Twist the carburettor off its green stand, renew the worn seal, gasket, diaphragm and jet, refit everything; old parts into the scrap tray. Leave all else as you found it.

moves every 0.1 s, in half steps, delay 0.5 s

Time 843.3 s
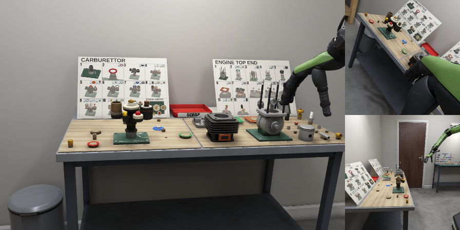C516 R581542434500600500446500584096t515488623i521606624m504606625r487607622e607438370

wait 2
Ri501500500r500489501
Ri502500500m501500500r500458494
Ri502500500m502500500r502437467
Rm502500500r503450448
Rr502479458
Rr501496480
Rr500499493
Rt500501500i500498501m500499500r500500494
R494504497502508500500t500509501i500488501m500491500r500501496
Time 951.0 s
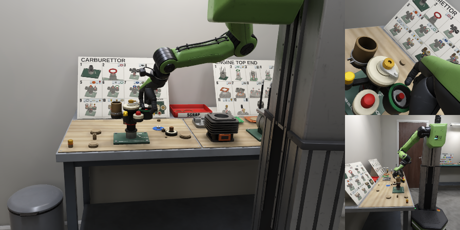C516 R479574529501600499452501588039t515510614i515584615m506544573r490540565e560508531

hold
hold
hold
Rt500500501i500501501m500500501
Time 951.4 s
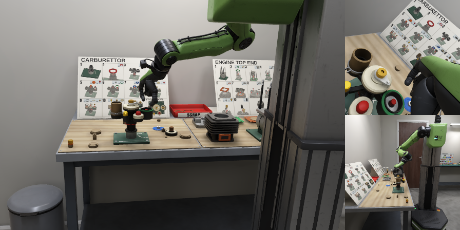C516 R479565529498600504452496588039t515510614i515584615m506544574r490540566e558502537

Rt500496505i501506506m499501512
Rt503488508i504514509m499512533
Rt498482508i505515508m499541547
Rt499485504i506511503m501555536
Rt501490500i502507499m501548516
Rt500496499i503504499m501527502
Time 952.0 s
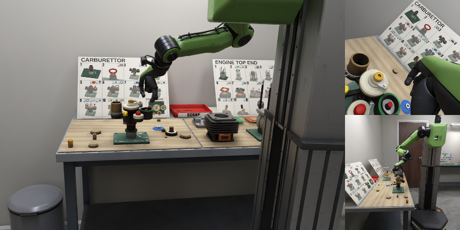C516 R479564529498600504452495587040t515509615i515585616m506544575r490540566e558501538

hold
Ri502501500
hold
R506498503500506500500t500511502i501490502m500494500
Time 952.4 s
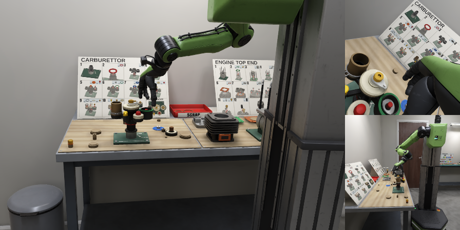C516 R479564529498600504452495587095t515490623i521603625m506596626r490540566e558501538

R523496513503522500500t500517502i500484502m500488500
R539494523504538501500t500515501i500486501m500488500
R548492528507548504500t500510500i500490500m500488500
R551494531509552505500t500509500i500491500m500488500
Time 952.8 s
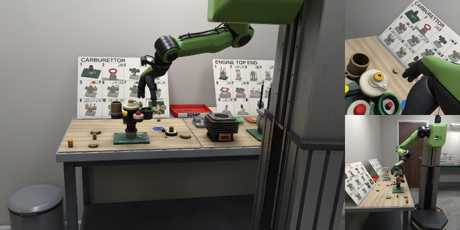C516 R479564529498600504452495587096t515488623i523606624m506606625r490540566e558501538

R549500529510552504500t500513500i500490500m500488500
R545510525509548502500i500491500m500488500
R541526524504536501500t500509500i500489500m500488500
R538546524500522500500t500509500i500488500m500488500
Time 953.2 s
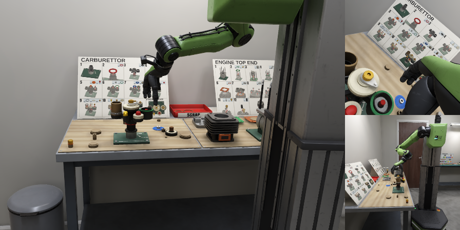C516 R485563533498600507471493595073t515504625i523590626m506594625r490540566e559500538

R531566520494510500500t500502499i500498499m500498499
R522576515489504500500t500500499i500497499m500499499
R515568511490504499500t500501500i500497500m500499500
R510548507493502499500t500504500i500495500m500497500r500500499
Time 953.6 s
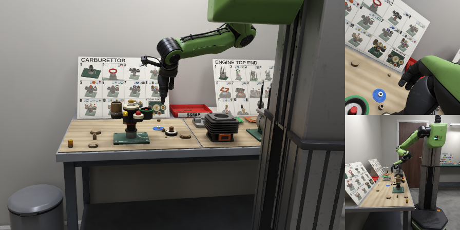C516 R495564539498599513508487599047t515517625i524579626m506579626r490540566e561503536

R503524503r500500498
R501506501499500501500t500501500i500499500m501500500r500500501
Rt500502500i500499500m500499500r500501500
Rt500501500i500501500m500501500r500500501
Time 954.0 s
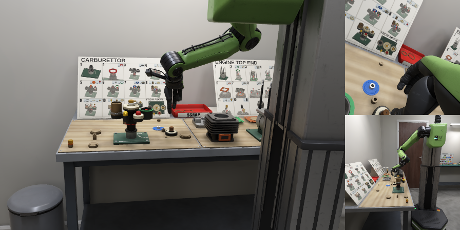C516 R502579543499600508516492598036t515521624i524571625m506573625r490540566e565506531

Rm500498500
hold
R499504499
R499518499496500499500
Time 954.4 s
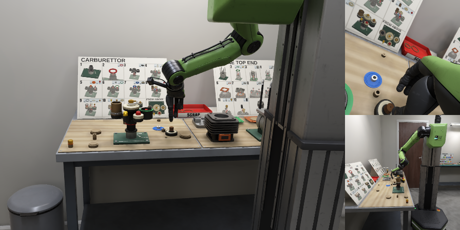C516 R503583544499600506516494598029t515524624i524567625m506570625r490540565e565507530

R500532497493500499500
R500540497493500499500
R499538499493500499500
R500534500494500500500
R500526500
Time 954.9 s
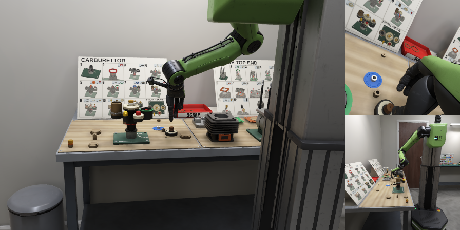C516 R502584544499600505516495599028t515525624i524568625m506568625r490540566e565508529

R500512500497500500500
R500502500
R500500500
Rt500505500i500495500m500496500
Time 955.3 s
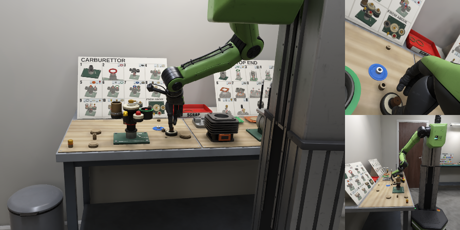C516 R502592543500600500516500599028t515525624i524568625m506568625r490540566e565512525

hold
Ri500495500m500496500
Rt500504500i500495500m500496500
Rt500504500i500495500m500496500
Rt500504500i500495500m500496500
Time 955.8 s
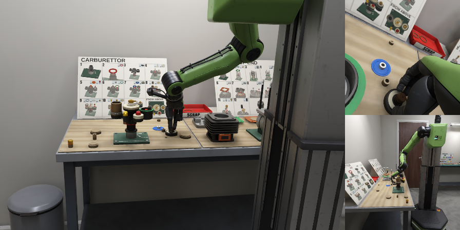C516 R502595543500600499516501599026t515526624i524567625m506567625r490540566e564513525

Rt500504500i500494500m500496500
Rt500499500i500499500m500496501
Rt500501499i500498499m499500500
Rt500507498i499496498m500499499
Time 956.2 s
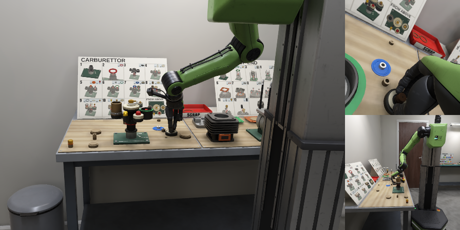C516 R502595543500600499516501599016t515531624i524561626m506563625r490540566e564513525

Rt501511497i499495498m500498498r500500497
Rt501509498i499496499
R500496500m500497499r500500497
R500484500503500500500i499495499r500500497
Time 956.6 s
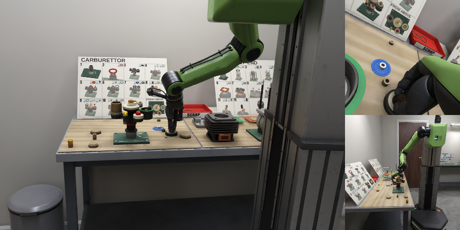C516 R502595543500600499516501599012t515532625i524559626m506559626r490540566e564513525

R501472499504500501500
R500472497504500501500r500500497
R500476497503500500500t502508498m500496498r500501497
Rt502509498i499494498
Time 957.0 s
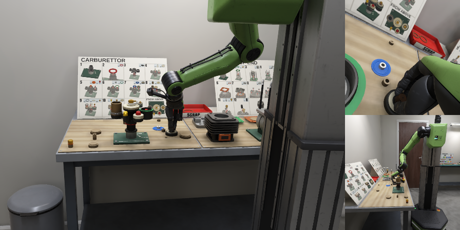C516 R502595543500600499516501599010t515534624i524558626m506559625r490540563e564513525

R500496500t502510497m499495498r500501498
R500500500500500500500r500501498
hold
Ri498494498m500496498r500501499
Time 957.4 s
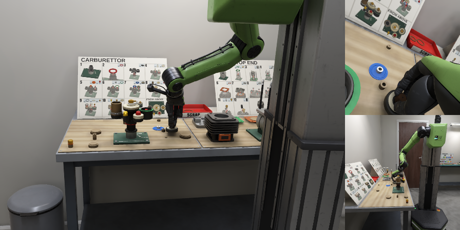C516 R502590543500600502516498599010t515534624i524558626m506559625r490540560e565510527

hold
R499498499
R496482496501494501500
R491460495504484501500
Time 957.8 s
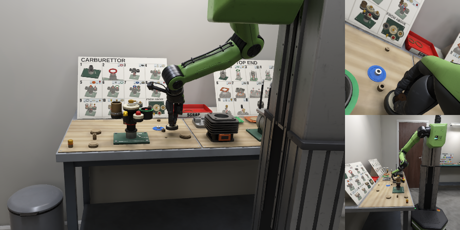C516 R502589543500600502516498599009t516534624i524558626m506559625r490542556e565510528

R488436492507476501500
R485418486507470501500
R480410484509464502500
R475412480509464502500
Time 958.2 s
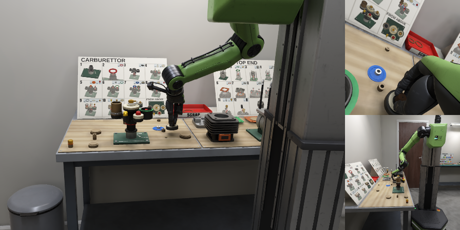C516 R502588543500600502516498599009t516534624i524558626m506559625r490543556e565509528

R459428470507480504500
R442448463502502504500
R432472459496520504500
R426490459489528503500
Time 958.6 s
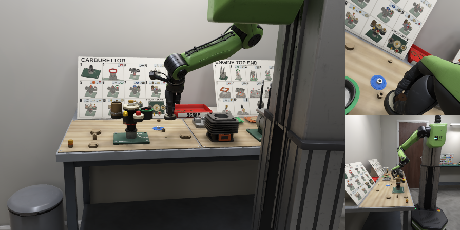C516 R499573541497600507496493600009t516534624i524558626m506558625r490543556e563494540

R444508470487516502500t500509498m500497499
R468522484490496502500
R488520495496492502500
R500508500499496501500
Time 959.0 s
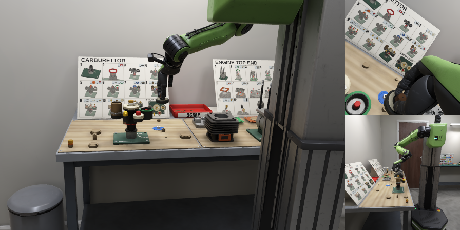C516 R489559534494599510487489599009t516534624i524558626m506558625r490543556e558502537

R501500499
hold
hold
hold
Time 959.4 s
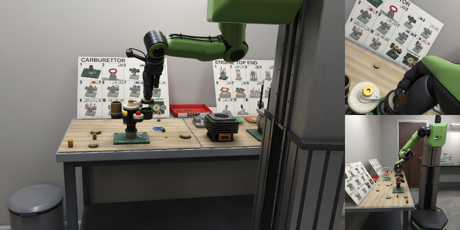C516 R478561529493600502494497600009t515534625i524558626m506559625r490543556e553514529

hold
R499508501499498499500
R497518500497496497500
R496518499499492499500
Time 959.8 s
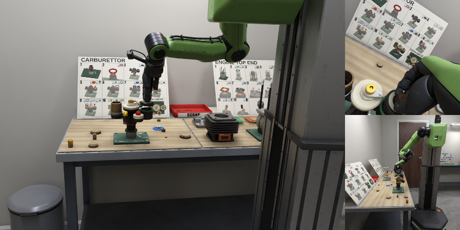C516 R479562528493600502494498600009t515534625i524558626m506559625r490543556e553514529

R497514500497488500500
R500508500
hold
R500500500500500500500
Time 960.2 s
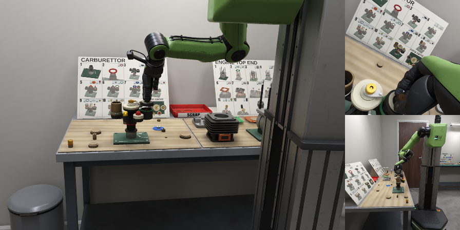C516 R479563529494600501493498600009t515534625i524558626m506559625r490543556e554514528

hold
hold
Rt500507498i499495498m500497499
Rt500502499i500498499m500499499
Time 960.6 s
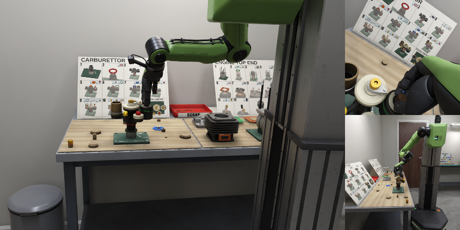C516 R478566529494600500487500599009t515534625i524558626m506559625r490543556e555514528

Rt500499500i500501500m500501500
Rt500498500i500502500m500502500
Rt500497500i499504500m500504500
Rt500496500i500504500m500505500
Rt500496500i500506500m500505500r500499504
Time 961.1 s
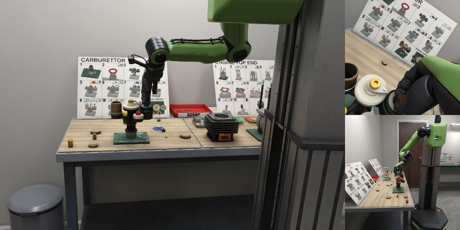C516 R478566529494600500487499599010t515534625i524558626m506559625r490543556e555514528

Ri500504500m500502500r500499505
Rr500499505
Rr500499505
R501500499500498500500r500499505
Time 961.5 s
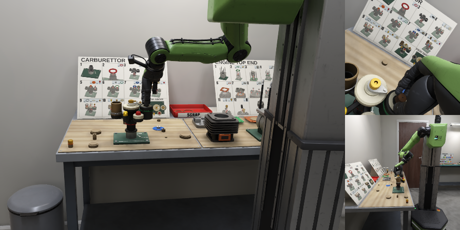C516 R478566529494600500487499599017t515530625i524562626m506563625r490543556e555514528

R500504500500494497500
R499508501500490494500
R497512500500488494500
R499514499500488494500i500499500m501501501
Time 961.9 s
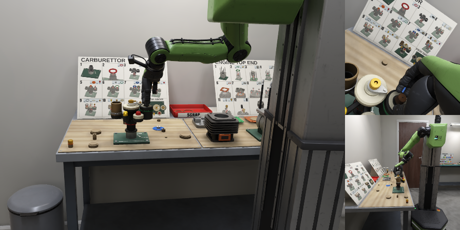C516 R478566529494600500487499599022t515528625i524566626m506565625r490541562e555514528

R500518500500488494500t500501500
R499522501500488494500
R499522501498492496500
Ri501498500
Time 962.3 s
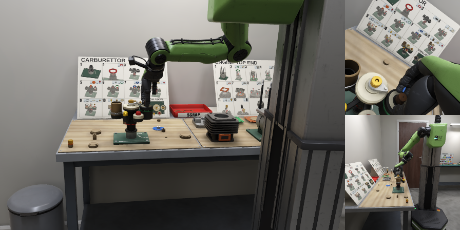C516 R478567529497600500480499598023t515528625i523566626m506565625r490540566e555514528

Rm500502501
Rt499501499
R497520500i502497500
R497512500m500503501
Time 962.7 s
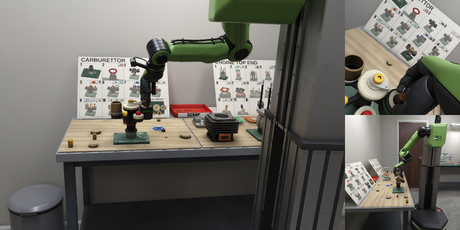C516 R478567529499600501473499596022t516528625i523566625m506564625r490540566e555513529

R499506499500500497500t499500500i502498500m500504501
Rm500504501
R497502497m500504501
R498482496501500501500i500501500
R496464496504498501500t500496500i499505500m500506500
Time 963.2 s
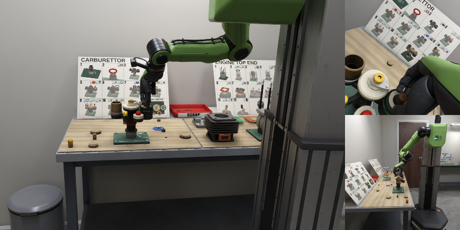C516 R478567529499600501473499596022t515527624i524565625m506564625r490540566e555513529

R483462495506494500500t500488500i499514500m500511499
R467472494503488500500t501480500i499521500m500517499
R456484492501482499500t501482500i500518500m500515500
R453492492500482500500
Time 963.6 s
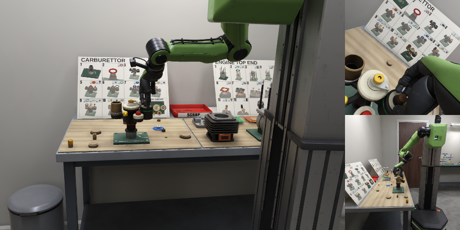C516 R478565529500600502473498596024t514527624i525564625m506569626r490540566e555512530

R456496492500482500500i500504500
R463498493500484500500t500499500
R479498497
R493498499500498500500
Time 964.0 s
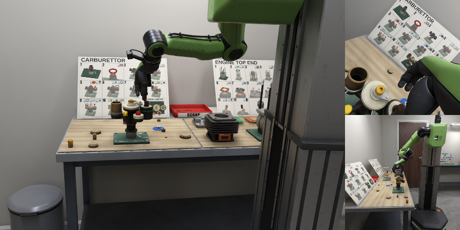C516 R472559528500600504465496593060t515510625i524584625m506585625r490540566e550514530

hold
hold
R503514500497500500500
R503530500
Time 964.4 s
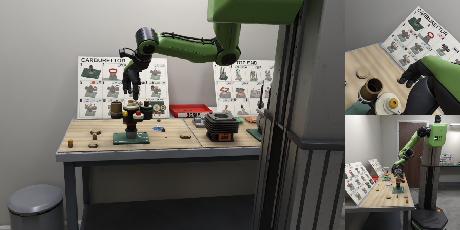C516 R464558526500600504455496589068t515505624i524588625m506588626r490540566e546517527

R503538500494500500500
R503538500494502500500
R503534500496502499500
R501528499496500499500
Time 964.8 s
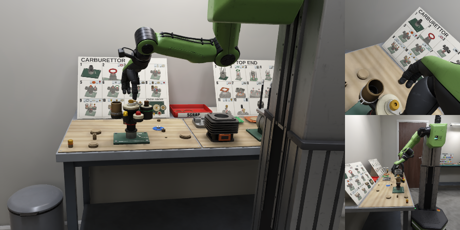C516 R464559526500600504455497589068t515505624i524588625m506588626r490540566e546518527

R500516500
hold
R501502501
Rt501504500i500496500m500496500
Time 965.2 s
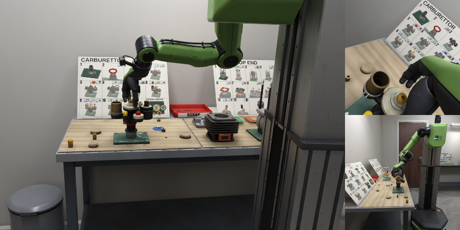C516 R465567526500600499456501590068t515505624i524588625m506588626r490540566e548519524

Rt501505500i500495500m500495500
Ri500495500m500495500
Rt500505500i500495500m500500499
Rt500504500i500495500m500501500
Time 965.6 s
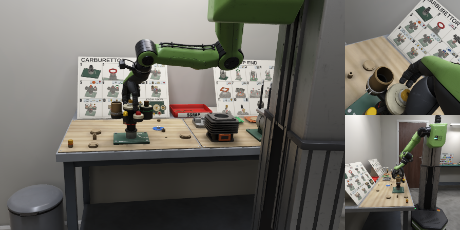C516 R464569525501600498455502589066t514507624i524588625m506588626r490540566e548520523

Rt500504500i500495500
Rt500505500i499497500m500496500
Rt501521497i499490499m500488498r500500498
Rt503535491i498482497m499482496r500500497
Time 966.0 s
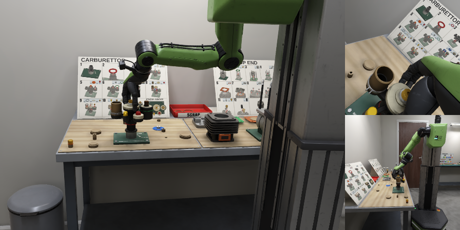C516 R465570526501600498455502589056t515512624i524582625m506584625r490540566e548520523

Rt504539488i498480496m499482495
Rt504540488i498478496m499480495r500500497
R500494500m500480495r500500497
R500486500501500501500t504539487
R499480499t504540487r500500497
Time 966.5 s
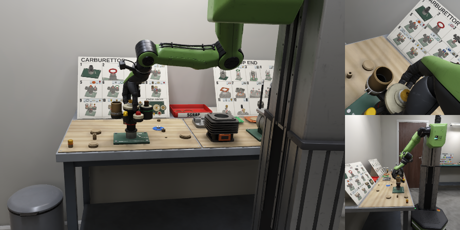C516 R465569526500600498455502589051t515515624i524580626m506582625r490540565e548520523

R500476497503500500500
R501472499504500501500
R500470500504500501500i497478495m501482495r500501498
R500482500503500500500
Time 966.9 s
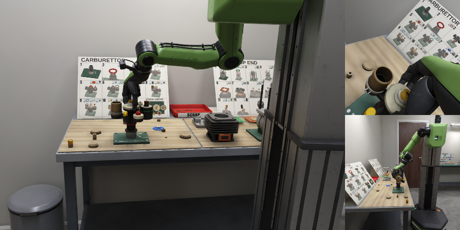C516 R465569526500600499455501590049t515516625i524579625m505580625r490541561e548519524

R500494500
Rr500501499
hold
hold
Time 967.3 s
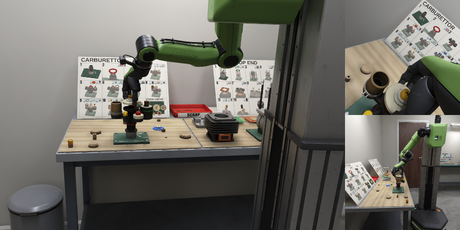C516 R465563526499600501455498589049t515516625i524579626m505580625r490541558e548518526

hold
R520492505503502500500
R546488512507506501500
R573492518506514503500
R590496518503522506500
R598498517503526506500
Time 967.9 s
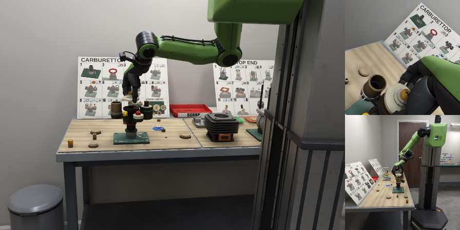C516 R465562526499600502455498589049t515516625i524579625m506580625r490542556e547518526

R600502516502526504500
R597510516500526503500
R593520515499528501500
R584542515496530499500
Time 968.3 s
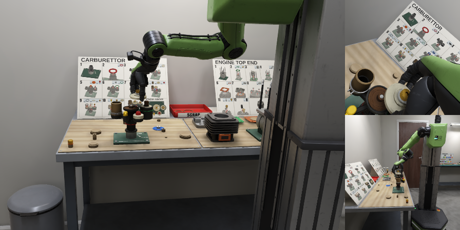C516 R476560529498600506462494592049t515516625i524579625m506580625r490542556e556505536

R573562513491530498500
R560578509490530496500
R547586508491530495500
R530584506494534497500
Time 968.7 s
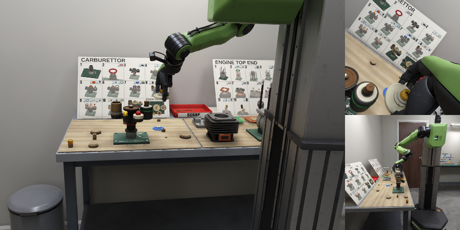C516 R498561533496600507481492598049t515516625i524579625m506580625r490542556e561486545

R517580502496538499500
R507570501499536499500
R501556499499530499500
R499538499500522500500
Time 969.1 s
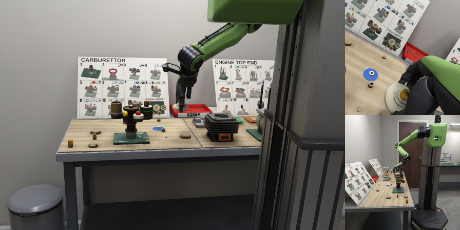C516 R513576536499600502504498600049t515516625i524579625m506580625r490542556e572494536

R499524499500514500500
hold
R500502500
hold
